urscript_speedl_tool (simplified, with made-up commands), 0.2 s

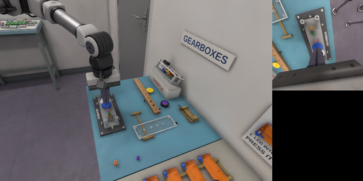R -101 383 410, 0 100 0, -94 0 -35, 2. Base. Camera 444, 3 63 78, 100 -5 0

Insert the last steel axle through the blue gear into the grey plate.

speedl(in_tool([0.000, 0.002, 0.026, 0.00, 0.00, 0.00]), a=5)
rq_move(255)
set_base([0.000, 0.000, 0.00])
